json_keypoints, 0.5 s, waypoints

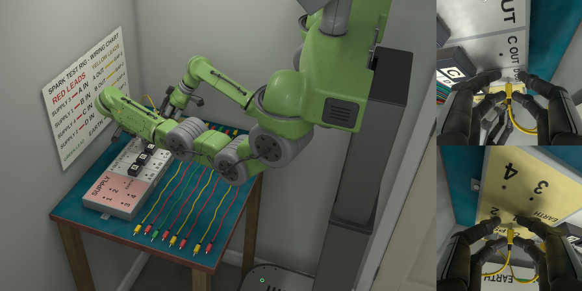R 595 -213 66, 49 14 -86, -41 91 -9, 23, tips 18 -20 147, 18 19 147, -18 13 144, -18 -10 143. L 633 -96 67, -4 -52 -85, 98 -18 6, 24, tips 18 20 147, 18 -20 147, -18 -11 144, -18 11 144. Base. Camera -69 1014 1092, 27 -72 -64, -93 -36 2
{"right": {"points": [535.7, -230.0, 169.5, 603.8, -232.9, 68.4, 586.2, -193.8, 64.6], "thumb": [18.4, -19.7, 146.7], "index": [18.4, 19.3, 146.7], "middle": [-18.4, 12.6, 144.4], "ring": [-18.4, -10.3, 143.1]}, "left": {"points": [638.4, -33.5, 168.6, 654.5, -100.2, 67.8, 611.7, -92.5, 65.3], "thumb": [18.4, 19.9, 146.7], "index": [18.4, -19.7, 146.5], "middle": [-18.4, -11.4, 144.3], "ring": [-18.4, 11.4, 143.8]}, "base": [0.0, 0.0, 0.000]}

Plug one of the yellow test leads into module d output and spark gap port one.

{"right": {"points": [534.6, -230.4, 167.5, 602.8, -233.4, 66.4, 585.1, -194.2, 62.6], "thumb": [18.4, -19.8, 146.7], "index": [18.4, 19.4, 146.6], "middle": [-18.4, -1.9, 138.2], "ring": [-18.4, 3.1, 137.4]}, "left": {"points": [638.2, -31.3, 166.2, 654.5, -98.1, 65.5, 611.6, -90.4, 62.9], "index": [18.4, -19.8, 146.5], "middle": [-18.4, 3.2, 137.3], "ring": [-18.4, -3.0, 137.2]}, "base": [0.1, 0.0, 0.000]}
